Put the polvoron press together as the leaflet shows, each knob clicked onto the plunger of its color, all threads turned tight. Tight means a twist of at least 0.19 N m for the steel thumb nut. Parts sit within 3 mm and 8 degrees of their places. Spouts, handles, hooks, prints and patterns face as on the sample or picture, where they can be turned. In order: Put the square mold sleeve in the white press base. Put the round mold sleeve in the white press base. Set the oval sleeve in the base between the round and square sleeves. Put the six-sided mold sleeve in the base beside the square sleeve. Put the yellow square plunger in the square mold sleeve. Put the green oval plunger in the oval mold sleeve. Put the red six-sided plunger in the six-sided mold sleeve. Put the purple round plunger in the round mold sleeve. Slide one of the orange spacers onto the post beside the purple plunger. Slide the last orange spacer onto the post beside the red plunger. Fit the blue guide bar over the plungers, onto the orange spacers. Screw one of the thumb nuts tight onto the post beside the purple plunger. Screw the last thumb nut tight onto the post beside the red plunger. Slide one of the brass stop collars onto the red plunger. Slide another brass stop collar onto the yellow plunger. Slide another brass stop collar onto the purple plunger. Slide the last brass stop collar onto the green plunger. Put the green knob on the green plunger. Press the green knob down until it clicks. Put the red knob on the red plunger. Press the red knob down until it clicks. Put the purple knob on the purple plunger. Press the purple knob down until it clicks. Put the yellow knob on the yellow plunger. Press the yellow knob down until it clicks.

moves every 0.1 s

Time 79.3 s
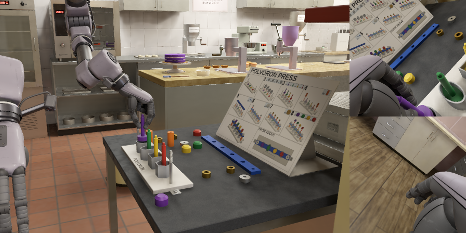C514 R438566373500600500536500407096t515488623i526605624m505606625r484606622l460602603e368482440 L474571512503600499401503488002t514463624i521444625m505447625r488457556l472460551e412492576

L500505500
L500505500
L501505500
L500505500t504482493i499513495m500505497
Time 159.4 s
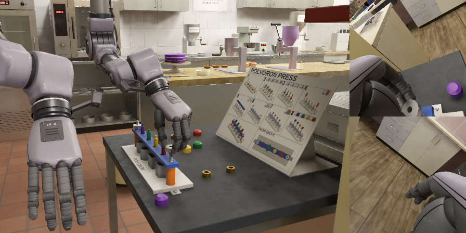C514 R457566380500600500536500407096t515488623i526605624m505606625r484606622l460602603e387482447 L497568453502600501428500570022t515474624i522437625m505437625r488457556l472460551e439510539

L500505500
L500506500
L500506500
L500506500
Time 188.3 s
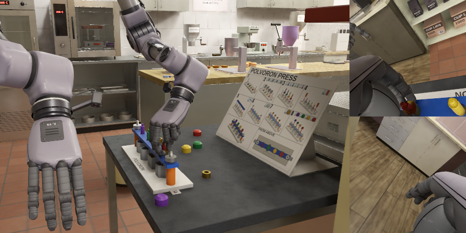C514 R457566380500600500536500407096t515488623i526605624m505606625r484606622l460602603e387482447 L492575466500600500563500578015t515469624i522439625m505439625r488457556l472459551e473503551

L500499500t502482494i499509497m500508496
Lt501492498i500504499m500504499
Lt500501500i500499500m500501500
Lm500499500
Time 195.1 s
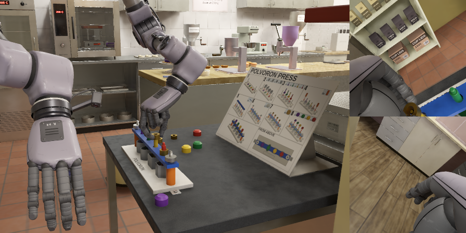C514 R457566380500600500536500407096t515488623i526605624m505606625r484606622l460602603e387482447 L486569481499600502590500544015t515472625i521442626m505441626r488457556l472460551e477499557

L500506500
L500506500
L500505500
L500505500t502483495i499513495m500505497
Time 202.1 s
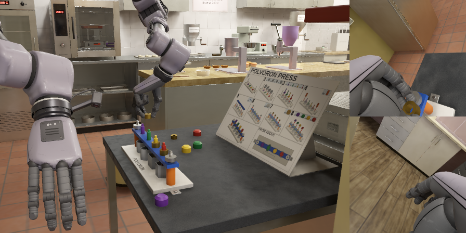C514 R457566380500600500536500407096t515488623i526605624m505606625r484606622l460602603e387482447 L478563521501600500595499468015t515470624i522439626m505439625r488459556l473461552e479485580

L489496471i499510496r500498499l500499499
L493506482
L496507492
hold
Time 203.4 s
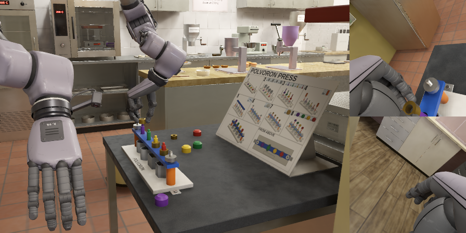C514 R457566380500600500536500407096t515488623i526605624m505606625r484606622l460602603e387482447 L474566512500600500595500468015t515470624i522439625m505439625r488457555l472460551e470495572

L500506500
L500505500
L500505500
L500505500
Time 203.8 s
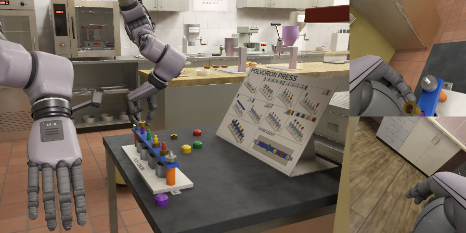C514 R457566380500600500536500407096t515488623i526605624m505606625r484606622l460602603e387482447 L474569512500600500595500468015t515470624i522439625m505439625r488457555l472460551e468496571

L500506500
L500506500
L500505500
L500505500
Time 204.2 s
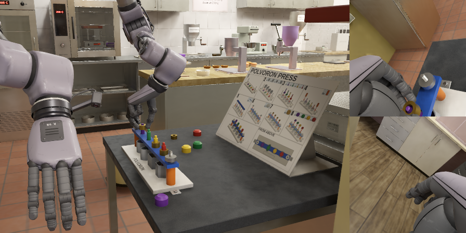C514 R457566380500600500536500407096t515488623i526605624m505606625r484606622l460602603e387482447 L474571512500600500595500468015t515470624i522439625m505439625r488457555l472460551e466498570

L500506500
L500506500
L500505500
L500505500
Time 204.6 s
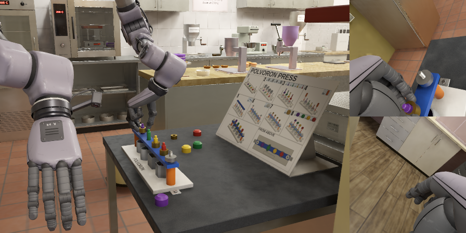C514 R457566380500600500536500407096t515488623i526605624m505606625r484606622l460602603e387482447 L474573512500600500595500468015t515470624i522439625m505439625r488457555l472460551e465499569

L500505500
L500505500
L500504500
L500500500
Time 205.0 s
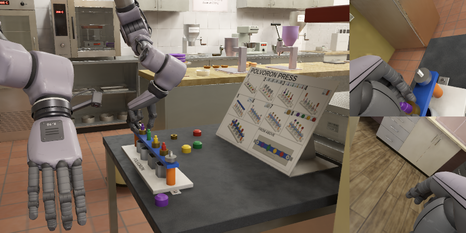C514 R457566380500600500536500407096t515488623i526605624m505606625r484606622l460602603e387482447 L474575512500600500595500468015t515470624i522440625m505440625r488457555l472460551e464499568

hold
hold
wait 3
Lt501482494i499508497l500499500
L500499500t500491498i500504499m500505498
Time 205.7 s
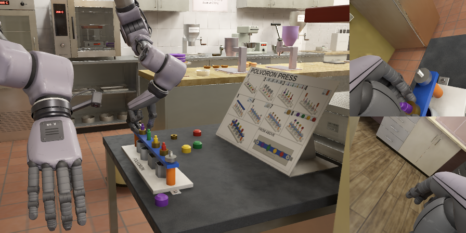C514 R457566380500600500536500407096t515488623i526605624m505606625r484606622l460602603e387482447 L474575512500600500595500468015t515470624i522439625m505439625r488457555l472460551e464499568

Lt501500500i500501500m500501500l500501500
Lt500501500i500499500m500499500l500501500
hold
Lt500500499i500499500m500499500
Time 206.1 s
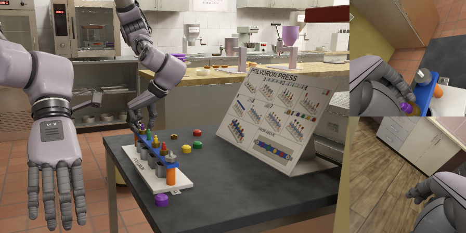C514 R457566380500600500536500407096t515488623i526605624m505606625r484606622l460602603e387482447 L474575512500600500595500468019t515472625i522438625m505438626r488457555l472461551e464499568

Lt500501500i500499500m500498500
L500499500t500505500i501494500m500494500r500501501l500500501
L500496500t500506500i501492500m500492500r500502505l500501504
L501487502t500504500r500503506l500501504
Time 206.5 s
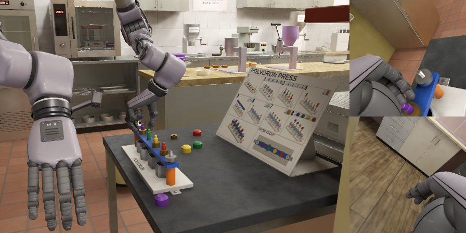C514 R457566380500600500536500407096t515488623i526605624m505606625r484606622l460602603e387482447 L474573512500600500595500468031t515477624i522431625m505431626r488458558l473461554e465499569

L503479505t500501500r500502507l500501505
L510480516500502500500r500501505l500501504
L517488527500504501500t500499500r500500504l500501504
L524494539500505501500
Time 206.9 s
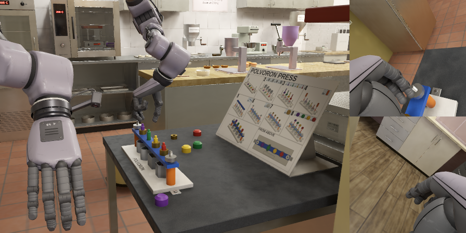C514 R457566380500600500536500407096t515488623i526605624m505606625r484606622l460602603e387482447 L478567519500600500594500465033t515477624i523430625m505429626r489460565l473462558e475490577

L527498543500505500500
L528501545500505500500
L528504546500506500500
L527510543500506500500
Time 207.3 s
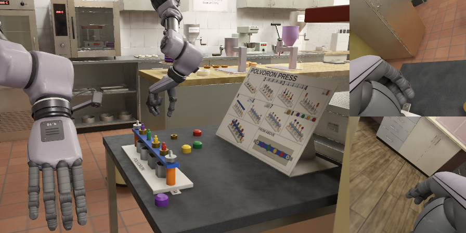C514 R457566380500600500536500407096t515488623i526605624m505606625r484606622l460602603e387482447 L490567537500600500591500458032t515477624i523430625m505429626r489460566l473463559e492470584

L525517540500505500500
L521527533500504500500
L515534524500503500500
L507536514
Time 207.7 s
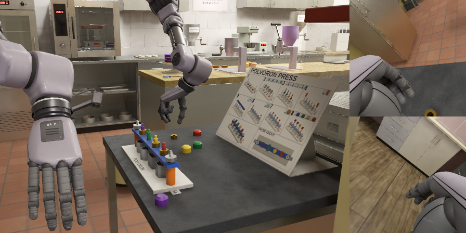C514 R457566380500600500536500407096t515488623i526605624m505606625r484606622l460602603e387482447 L499579552500600499588500452032t515477624i523430625m505429626r489460566l473463559e490472585

L502530506
L500518501
L500507500
hold
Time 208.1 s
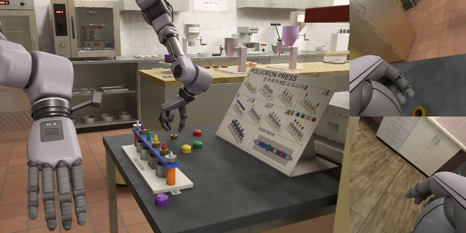C514 R457566380500600500536500407096t515488623i526605624m505606625r484606622l460602603e387482447 L500586553500600500588500452032t515477624i523430625m505429626r489460566l473463559e483481581

hold
L499506499t500502500i500498500m500499500
L500512499m500498500
L500514499
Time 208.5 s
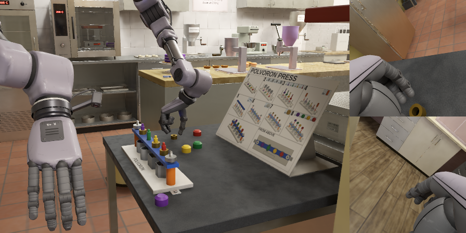C514 R457566380500600500536500407096t515488623i526605624m505606625r484606622l460602603e387482447 L500589553500600500588500452035t515478624i523428625m505428626r489460566l473463559e482484580

L500512500
L500509500
L499507500
L500503500
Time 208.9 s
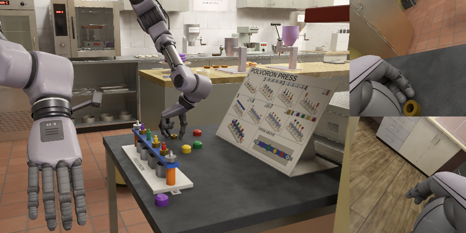C514 R457566380500600500536500407096t515488623i526605624m505606625r484606622l460602603e387482447 L500593553500600500588500452036t515479624i523428625m505427626r489460566l473463559e479487577

hold
hold
Lt500496500i500503500m500504500
Lt500494500i500505500m500506500
Lm500506500
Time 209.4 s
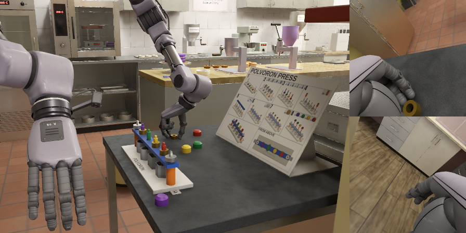C514 R457566380500600500536500407096t515488623i526605624m505606625r484606622l460602603e387482447 L500593553500600500588500452028t515474624i522431625m505432626r489460566l473463559e479488577

Lt500495500i500505500m500506500
Lt500496500i500505500m500506500
Lt500496500i500505500m500506500
Lt500496500i500505500m500506499
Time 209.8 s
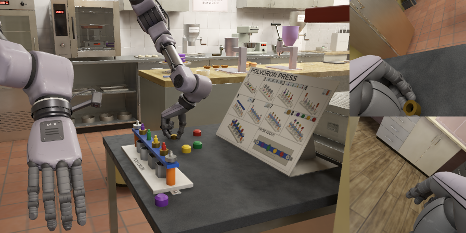C514 R457566380500600500536500407096t515488623i526605624m505606625r484606622l460602603e387482447 L500593553500600500588500452018t515471625i522436626m505438626r489460566l473463559e479488577

Lt500499500i500501500m500502499
Lt501492498i500503499m500504498r500500499l500500499
Lt501484495i500506498m500506497r500500497l500500497
Lt502479493i499509497m500509496
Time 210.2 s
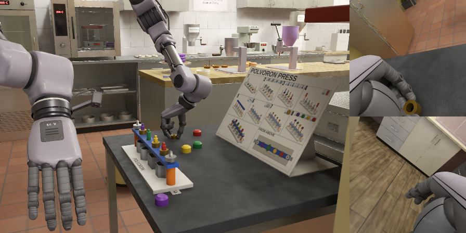C514 R457566380500600500536500407096t515488623i526605624m505606625r484606622l460602603e387482447 L500593553500600500588500452015t515469624i522437625m505439625r489460564l473463557e479488577

Lt502481493i499510497r500500497l500500497
Lt502481494i499511497m500510496r500500497l500500498
Ll500500498
Li499512496r500500497l500500498
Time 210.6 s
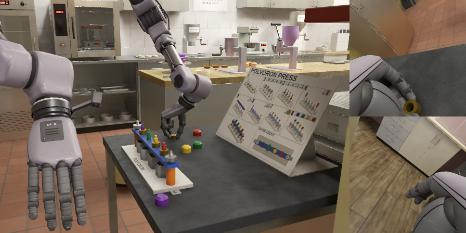C514 R457566380500600500536500407096t515488623i526605624m505606625r484606622l460602603e387482447 L500593553500600500588500452014t515468624i522437626m505440625r489460560l473463555e479488577

hold
Lt502481493i499511496r500499497l500499498
L500493498
L498481493500499500500
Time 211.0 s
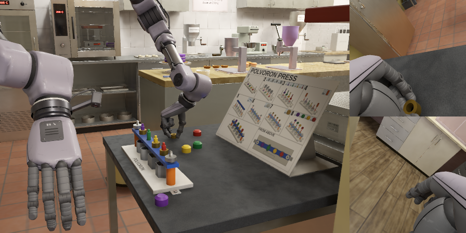C514 R457566380500600500536500407096t515488623i526605624m505606625r484606622l460602603e387482447 L499591552500600500588500452014t515469624i522438625m505440625r488459557l473462552e480487577

L495470483500497500500r500499499l500499499
L491464471500495500500
L487464462500494500500
L485468457500492501500r500499499l500499499
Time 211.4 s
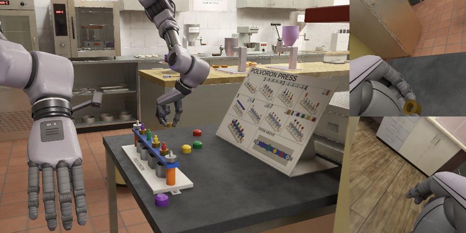C514 R457566380500600500536500407096t515488623i526605624m505606625r484606622l460602603e387482447 L495576540501600500591499458014t515469624i522438625m505440625r488458556l472461552e486479582

L485472455500492501500
L485475451500492501500
L484478451500491500500
L483481450500491500500
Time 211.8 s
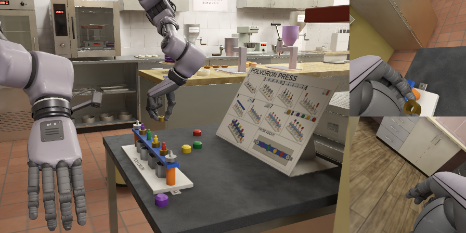C514 R457566380500600500536500407096t515488623i526605624m505606625r484606622l460602603e387482447 L488566520501600501596500471014t515468624i522438625m505440625r488457556l472460551e487482577

L483484450499491500500
L483488448499491501500
L486495456500492501500
L489504466500494500500
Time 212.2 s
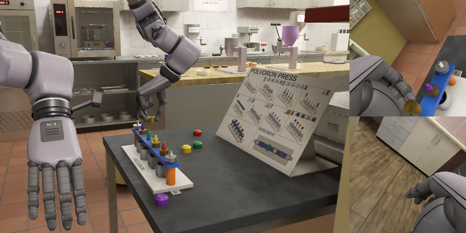C514 R457566380500600500536500407096t515488623i526605624m505606625r484606622l460602603e387482447 L482562500500600500598500482014t515468624i522438625m505440625r488457556l472460551e479494566

L493508480500496500500
hold
L500501499
hold
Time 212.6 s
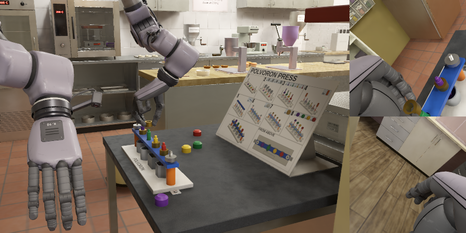C514 R457566380500600500536500407096t515488623i526605624m505606625r484606622l460602603e387482447 L481564496500600500599500485014t515468624i522438625m505440625r488457556l472460551e475499561

L500500500
L500501500
L499502500
L499504500
L500505500
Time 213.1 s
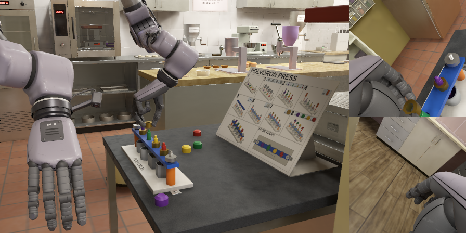C514 R457566380500600500536500407096t515488623i526605624m505606625r484606622l460602603e387482447 L480565496500600500599500485014t515468624i522438625m505440625r488457556l472460551e474499560

L500505500
L500506500
L500506500
L500506500
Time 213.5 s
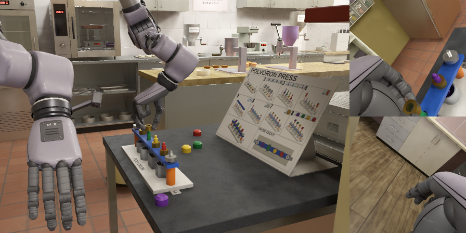C514 R457566380500600500536500407096t515488623i526605624m505606625r484606622l460602603e387482447 L480567496500600500599500485014t515468624i522438625m505440625r488457556l472460551e473500559

L500505500
L500505500
L500505500
L500506500
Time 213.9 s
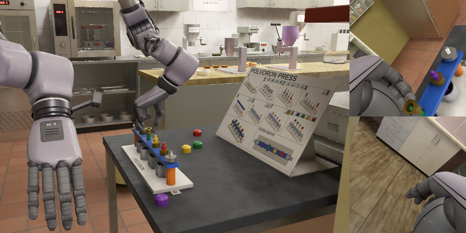C514 R457566380500600500536500407096t515488623i526605624m505606625r484606622l460602603e387482447 L480570496500600500599500485014t515468624i522438625m505440625r488457556l472460551e471501558

L500506500
L500505500
L500505500
L500505500
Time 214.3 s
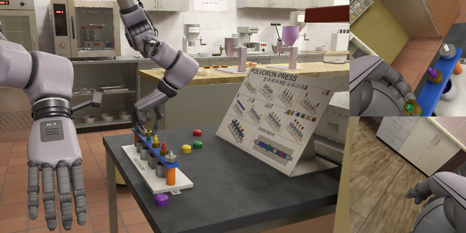C514 R457566380500600500536500407096t515488623i526605624m505606625r484606622l460602603e387482447 L480572496500600500599500485014t515468624i522438625m505440625r488457556l472460551e470502557

L500506500
L500506500
L500505500
L500505500
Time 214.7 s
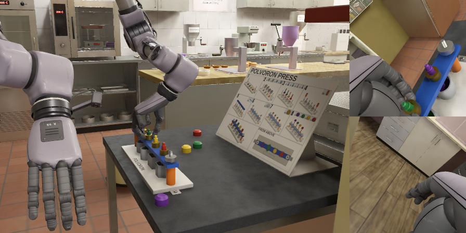C514 R457566380500600500536500407096t515488623i526605624m505606625r484606622l460602603e387482447 L480574497500600500599500485014t515468624i522438625m505440625r488457556l472460551e469503556

L500504500
hold
L500500500
hold
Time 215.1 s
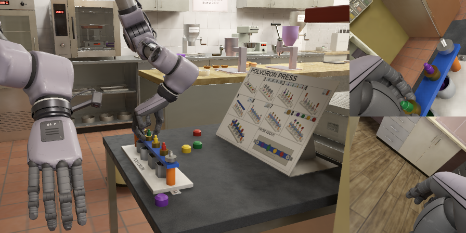C514 R457566380500600500536500407096t515488623i526605624m505606625r484606622l460602603e387482447 L480575496500600500599500485014t515469624i522438625m505441625r488457556l472460551e469503556

hold
hold
hold
hold
L500499500t501489497i500506498m500504498
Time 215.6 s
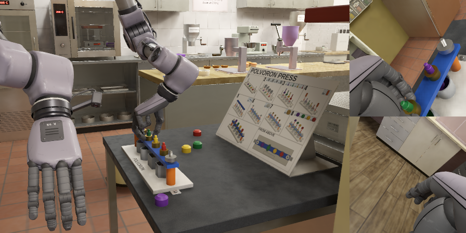C514 R457566380500600500536500407096t515488623i526605624m505606625r484606622l460602603e387482447 L480575496500600500599500485014t515469624i522438625m505440625r488457556l472460551e469503556

Lt500499500i500501500m500501500
L500499500t500501500i500499500m500499500
hold
Lt500500499i500499500m500499500
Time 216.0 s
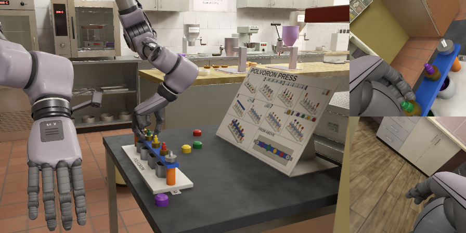C514 R457566380500600500536500407096t515488623i526605624m505606625r484606622l460602603e387482447 L480575496500600500599500485018t515471624i522436625m505439626r488457556l472460551e469503556

Lt500501500i500499500
L500499500t500504500i500496500m500496500
L500497500t500507500i501493500m500491500r500502504l500501504
L501488500t500505500i500495500r500501505l501502505
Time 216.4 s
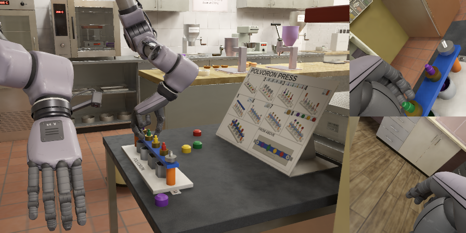C514 R457566380500600500536500407096t515488623i526605624m505606625r484606622l460602603e387482447 L480574496500600500599500485029t515476624i522431625m505432626r488458558l473461553e469503556

L503478502t500502500r500501505l501502506
L511476509r500501506l500501504
L520480517l500500503
L529489524r500501504l500500502
